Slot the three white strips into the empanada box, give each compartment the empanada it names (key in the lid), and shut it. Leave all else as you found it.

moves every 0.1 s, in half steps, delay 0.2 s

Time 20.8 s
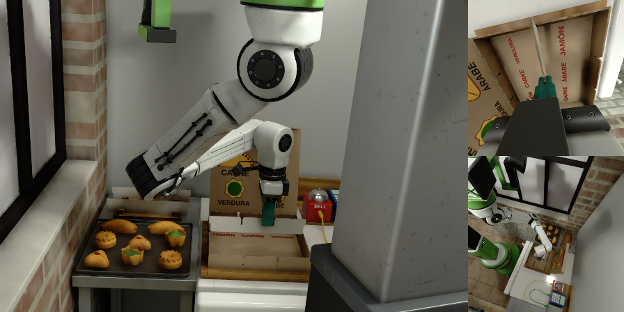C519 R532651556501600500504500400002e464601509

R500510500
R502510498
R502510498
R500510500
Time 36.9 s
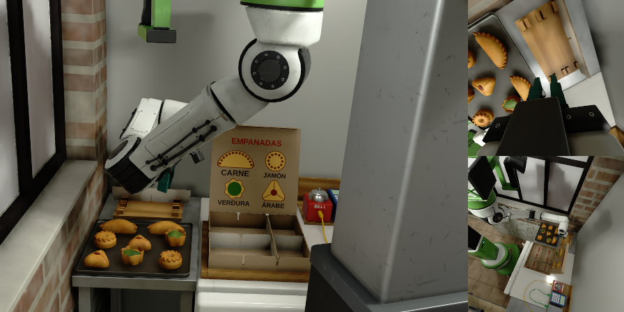C519 R459647598488598516522487597020e455594506

R487510583493476484500e546452604
R492514558496484489500e541466576
R500522531499492496500
R501518513
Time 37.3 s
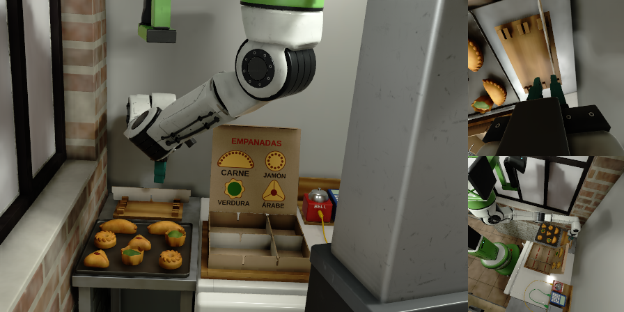C519 R454650618498600507499493600020e463584531

hold
hold
hold
R502514500
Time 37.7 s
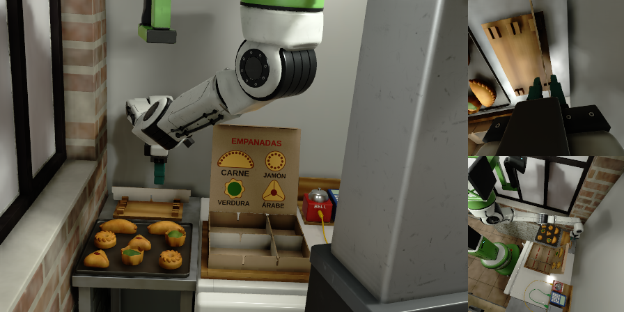C519 R453653622500600506495494600020e467582537

R502530500
R502538498
R500538500
R500532500
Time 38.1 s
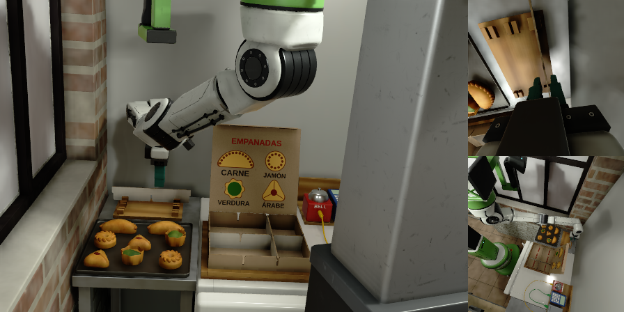C519 R454656622499600506495494600020e468582538

R500522500500502500500
hold
R500502500
hold
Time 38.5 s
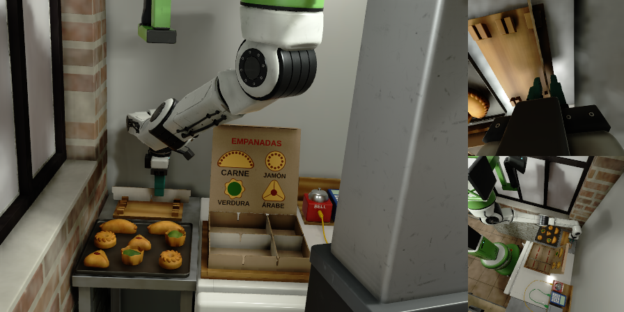C519 R454664622500600506496494600020e471582540

R500500500500500500495
R500498500
hold
hold
